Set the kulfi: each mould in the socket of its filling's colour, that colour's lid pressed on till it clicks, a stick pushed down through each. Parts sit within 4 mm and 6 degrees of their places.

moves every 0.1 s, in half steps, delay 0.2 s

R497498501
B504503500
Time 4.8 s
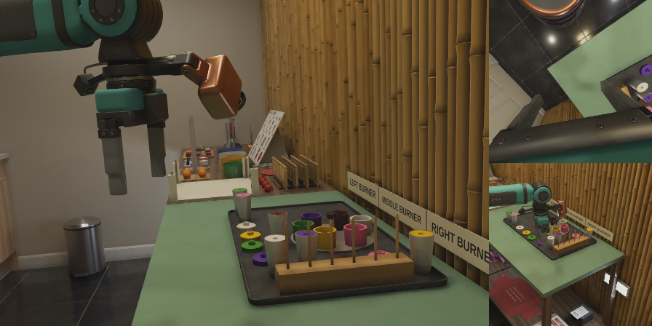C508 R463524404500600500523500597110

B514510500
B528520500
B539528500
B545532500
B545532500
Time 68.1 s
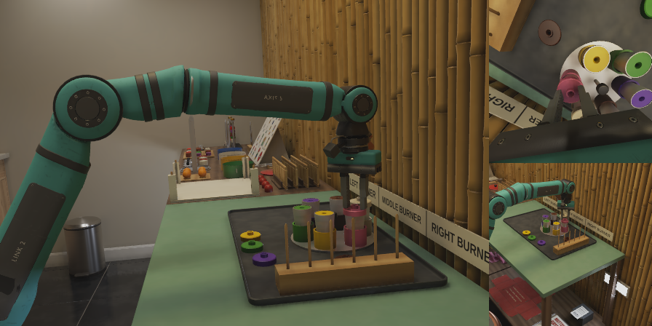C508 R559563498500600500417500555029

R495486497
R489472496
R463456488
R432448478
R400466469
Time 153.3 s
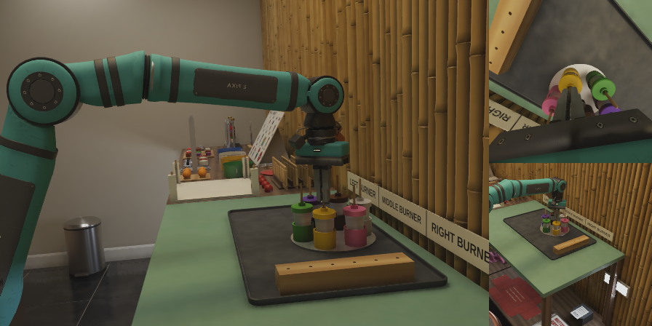C508 R541557496500600500416500555004

R499504497
R499500497500500500523
hold
hold
hold
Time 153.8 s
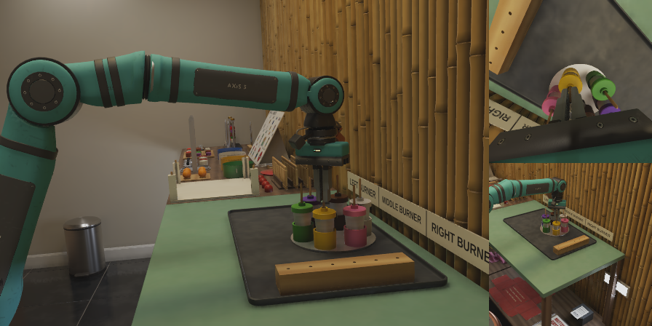C508 R541557496500600500416500555017

R497492498
R498482499
R498468499500500500540
R498438499500500500540
R497410498500500500540
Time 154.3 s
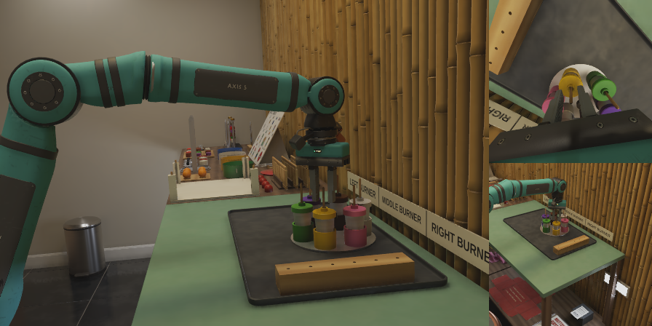C508 R541557496500600500416500555027

R494386499500500500525
R490372497
R478372494
R463380488
R446412485
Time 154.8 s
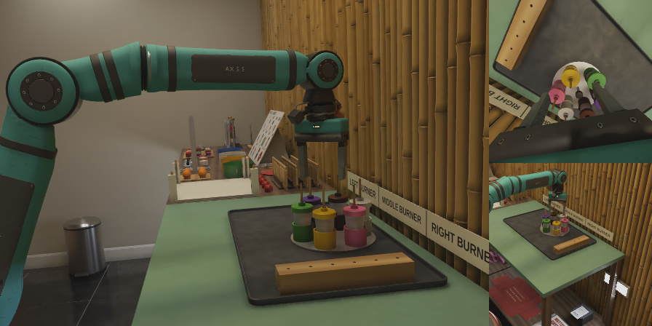C508 R541542496500600499416500555080

R436444482
R443476483
R454490488
R473496491
hold
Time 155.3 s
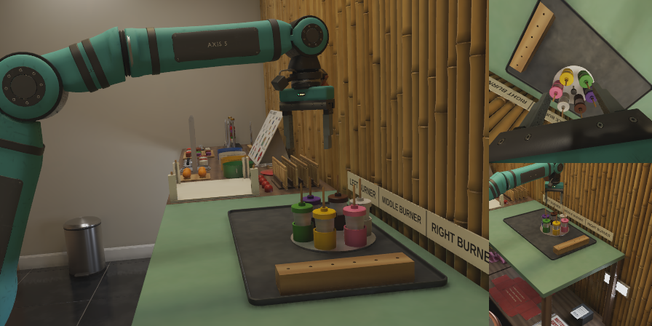C508 R533526494500600499416500555080

hold
hold
hold
hold
hold
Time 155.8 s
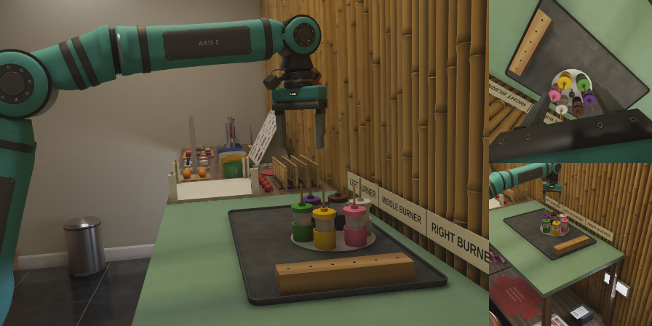C508 R530526493500600499416500555080

hold
hold
hold
R497496498
hold
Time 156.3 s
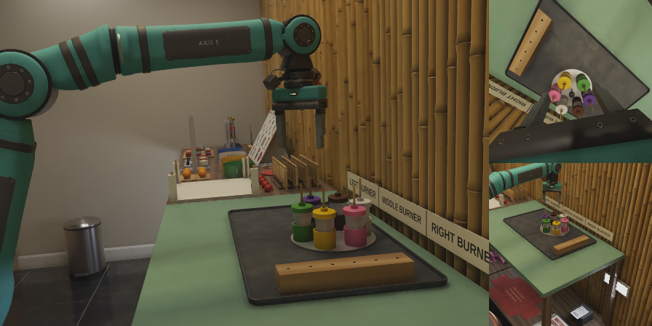C508 R530526493500600499416500555080

done
